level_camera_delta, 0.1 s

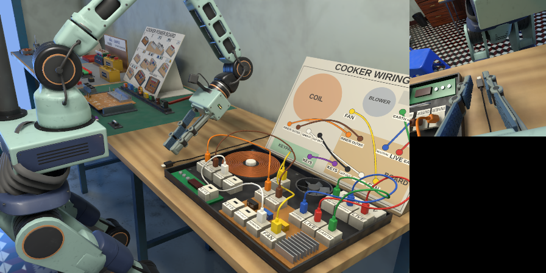R -83 397 920, -63 64 -44, -57 0 82, 25. Base. Camera 1257, 0 38 93, 100 0 0

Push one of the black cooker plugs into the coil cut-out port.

R497520496 B500500500
